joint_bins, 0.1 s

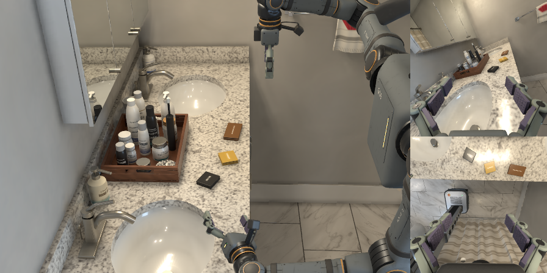R joints 19 97 115 105 -104 26, 381 -404 400, 0 0 -100, 0 -100 0, 106. L joints 2 -3 80 92 -70 -123, 507 -20 138, 35 -94 4, -85 -33 -41, 106. Torso joints 891. Camera 446 1049 1106, 8 -83 -55, -100 -7 -4

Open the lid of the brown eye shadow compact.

128 128 128 128 128 128 255 128 128 128 128 128 128 255 128
